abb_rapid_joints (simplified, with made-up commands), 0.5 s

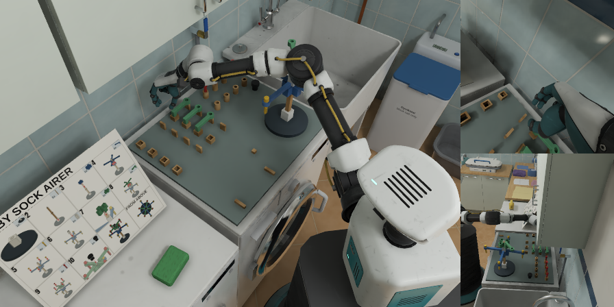R joints -13 115 78 113 -31 20, 533 -639 994, 15 9 -98, 91 -41 10, 30, tips 15 24 124, 24 69 125, 6 69 125, -10 40 66, -22 39 60. Torso joints 232. Base. Camera 420 302 1901, -7 -61 -79, -99 12 0
MoveAbsJ [-12.9,115.5,78.4,113.2,-30.8,19.6], v10, fine, tool0;
g_MoveTo 29.8;
Set_thumb [14.7,24.5,124.2];
Set_index [23.8,69.1,125.2];
Set_middle [6.3,69.4,125.4];
Set_ring [-9.9,40.5,65.6];
Set_little [-21.7,38.9,59.8];
Set_torso [231.9];
Set_base [0.0,0.0,0.0];

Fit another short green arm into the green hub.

MoveAbsJ [-19.3,112.9,69.6,108.5,-34.2,34.1], v200, fine, tool0;
g_MoveTo 29.9;
Set_thumb [14.8,23.9,124.2];
Set_ring [-9.9,40.5,65.5];
Set_little [-21.5,38.9,59.8];
Set_base [-0.1,-0.1,0.0];
